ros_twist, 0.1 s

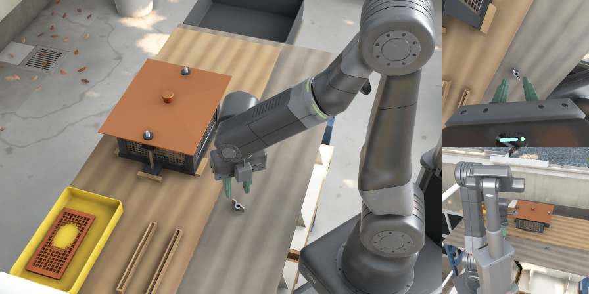R 233 -276 921, 0 -1 -100, -96 29 0, 32. Camera 689 357 1894, -37 -57 -73, -83 55 -1

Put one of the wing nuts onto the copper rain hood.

twist: {linear: {x: -0.002, y: 0.004, z: -0.067}, angular: {x: 0.00, y: 0.00, z: 0.10}}
gripper: {position: 0.032}
